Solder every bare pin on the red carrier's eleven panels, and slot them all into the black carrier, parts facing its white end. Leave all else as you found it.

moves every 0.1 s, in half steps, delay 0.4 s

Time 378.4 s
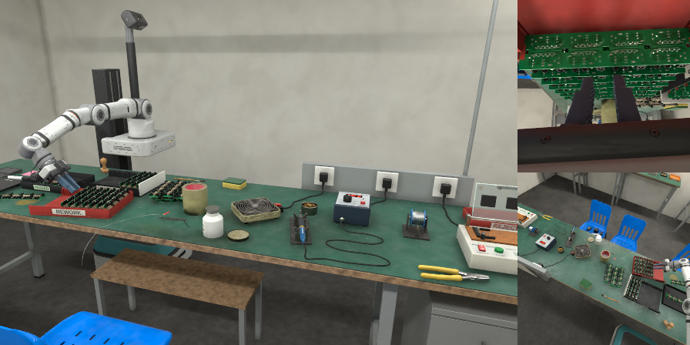C518 R324630591571570491509503600020e306569684

R500500508515532513500
R501498511513532512500
R501498511514532510500
R499498510516532511500
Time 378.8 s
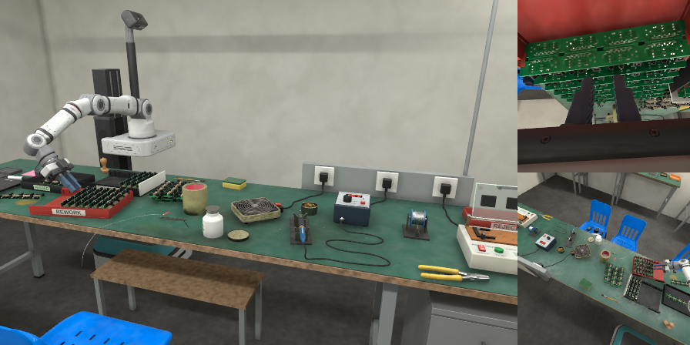C518 R324630592565574486523498597020e307556686

R500498508516532511500
R501498511515532513500
R501498513515532513500
R501498511514532510500
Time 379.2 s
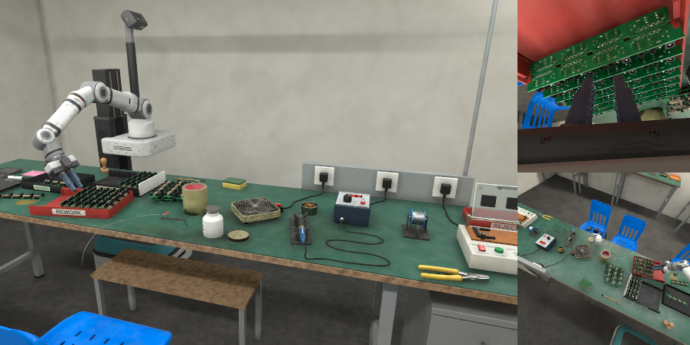C518 R325630595555581480546491588020e310543689

R499498510514532510500
R499498512516530511500
R501496513516530511500
R501498513516532511500
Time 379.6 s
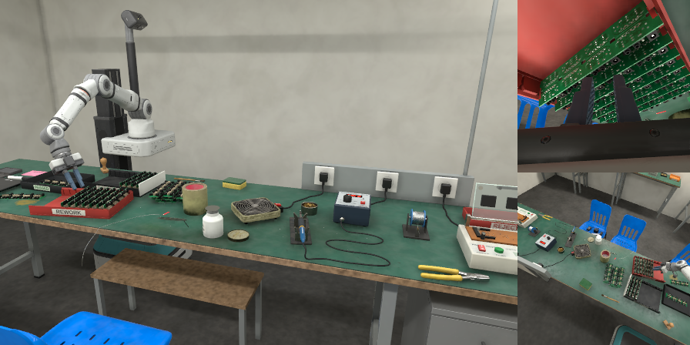C518 R325630597542588478567486573020e314535691

R501498513515532513500
R501498513515532513500
R500498515516532511500
R500498515514532510500
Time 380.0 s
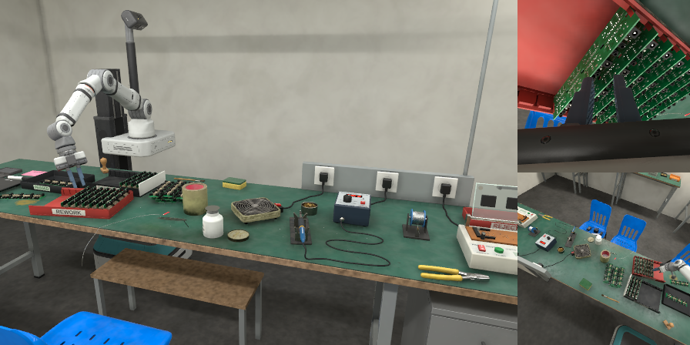C518 R324629599530593479583485554020e318530692

R500498515514532510500
R500498515516532511500
R500498515516532511500
R502498515516532511500
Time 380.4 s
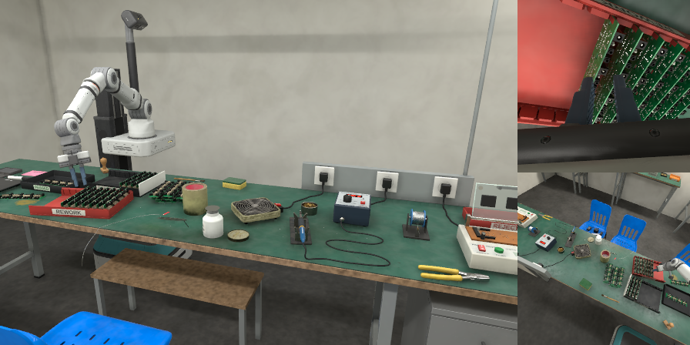C518 R324629602518597484594488531020e322528693

R503496513514530510500
R501498513512526510500
R500498506507516504500
hold
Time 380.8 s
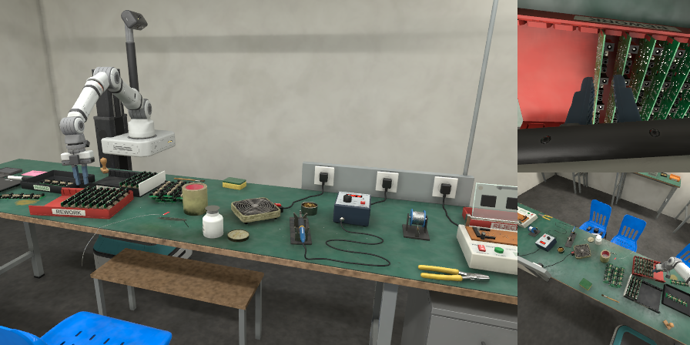C518 R324628605507599492600494507020e325528693

R500500500500500500500
hold
hold
hold
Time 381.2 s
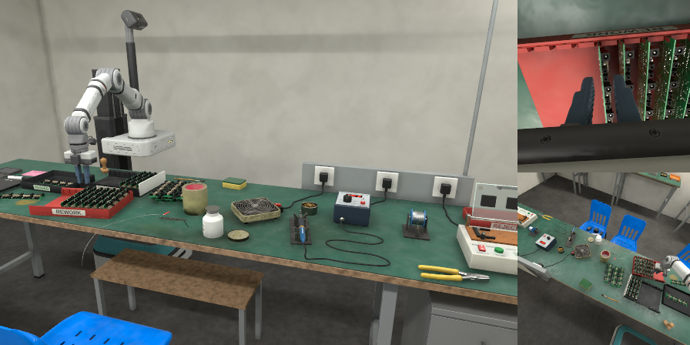C518 R325628608500600500599500489020e328529692

hold
hold
hold
hold
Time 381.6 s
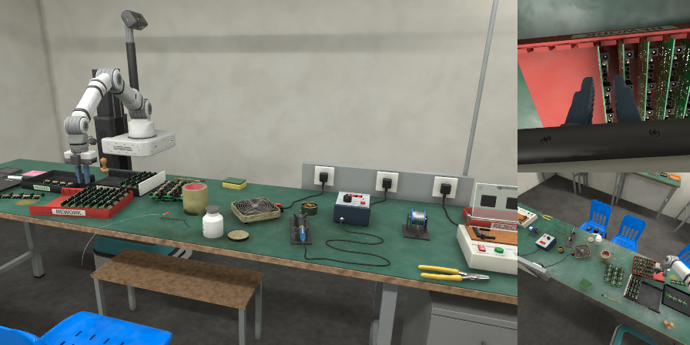C518 R325628608500600500599500489020e328529692

hold
hold
hold
hold
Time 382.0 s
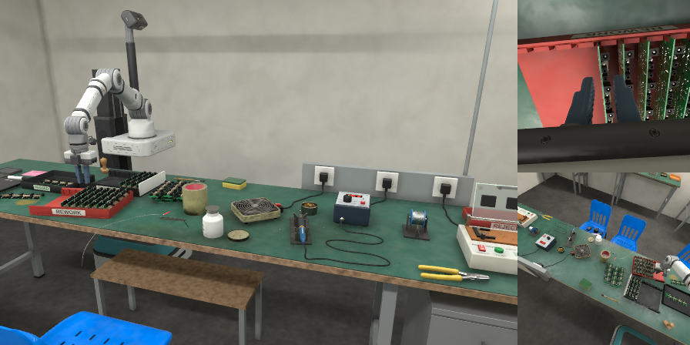C518 R325628608500600500599500489020e328529692

hold
hold
hold
hold
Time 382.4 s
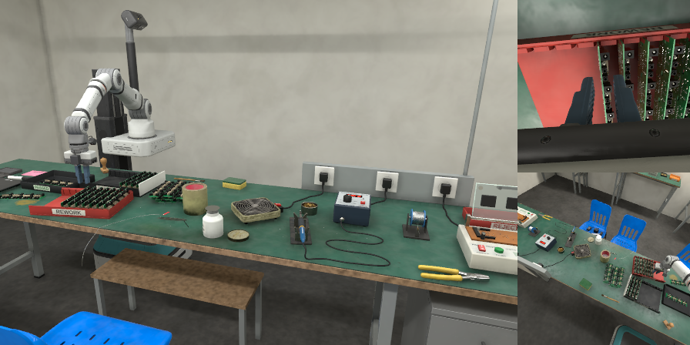C518 R325628608500600500599500489020e328529692

hold
R500518500
R500538500
R500544500
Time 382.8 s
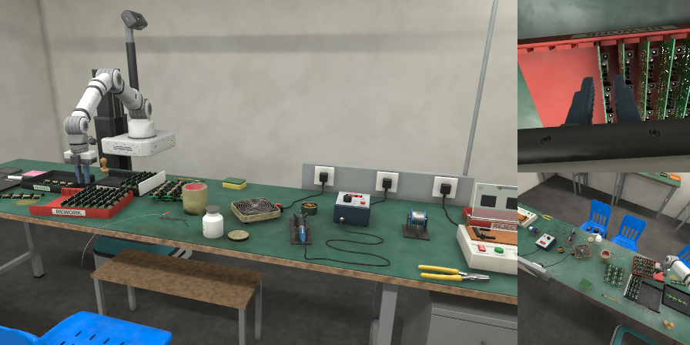C518 R325628608500600500599500489020e328529692

R500538500
R500522500500498500500
hold
hold
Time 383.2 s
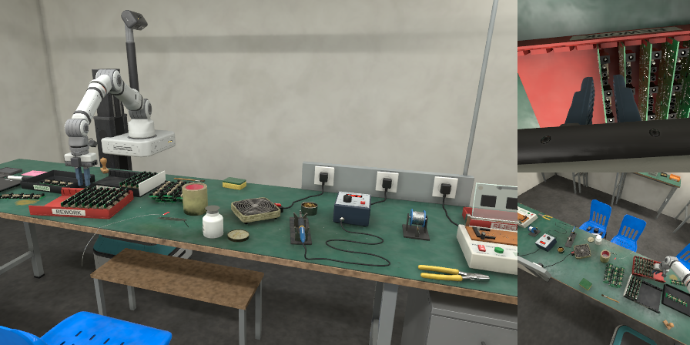C518 R325632608500600500599500489020e328531691

R500498500500500500480
hold
hold
hold
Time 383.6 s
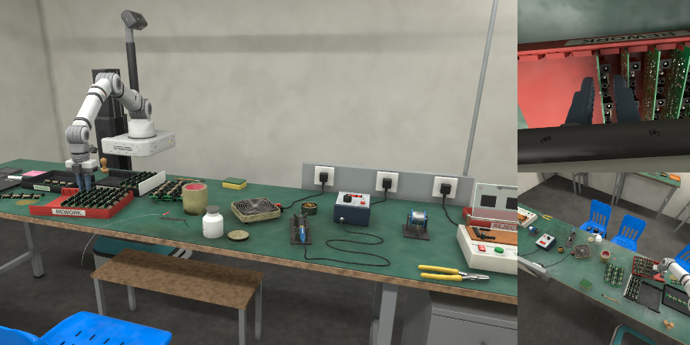C518 R325637608500600500599500489020e327534690

R502496501
R502474501
R502448501
R502430501
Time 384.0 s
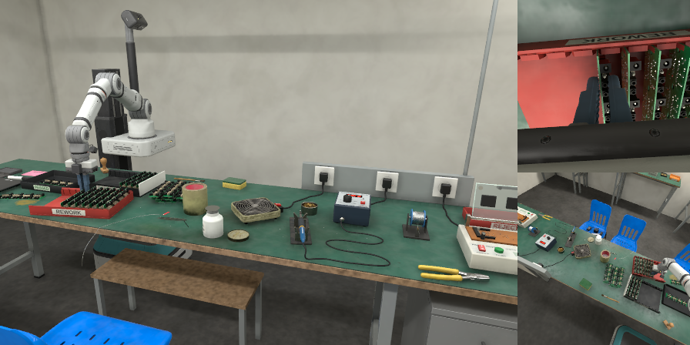C518 R324637608500600500599500489009e327534690

R503424505
R503416513500504500500
R503410526500506500500
R508414548500508500500
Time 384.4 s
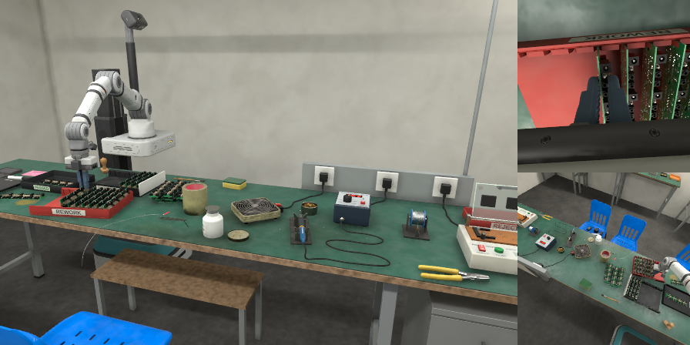C518 R324632608500600500599500489008e328532691

R510428567500512500500
R514452585502516501500
R517474598502518499500
R517486602501518498500
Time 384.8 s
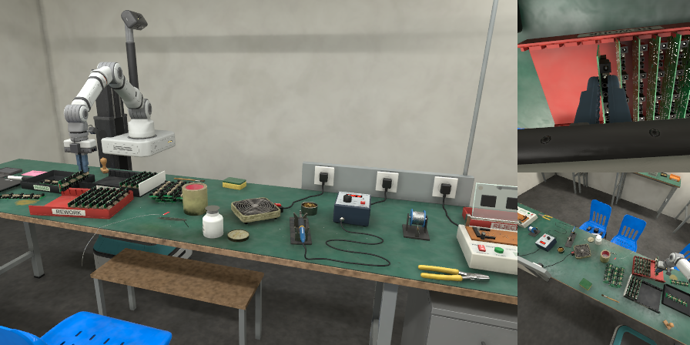C518 R325614610500600500599500487008e328521697

R516488600500518500500
R514490585502516501500
R511494565502512501500
R507496535
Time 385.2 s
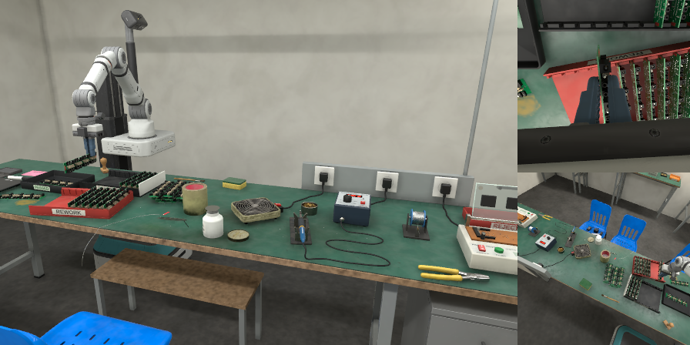C518 R328603628500600500597500477008e329503711

hold
R500500500
hold
hold
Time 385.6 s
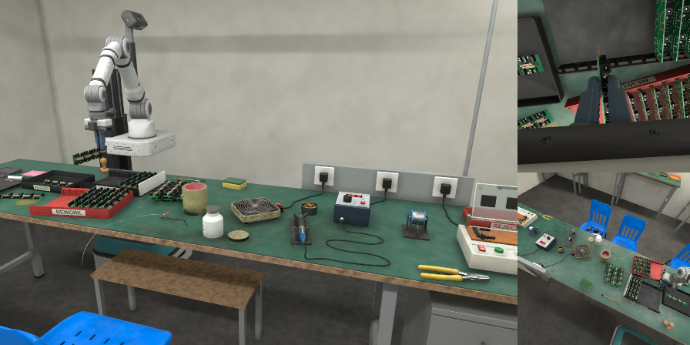C518 R330601646500600500594500466008e331492724

hold
hold
hold
hold
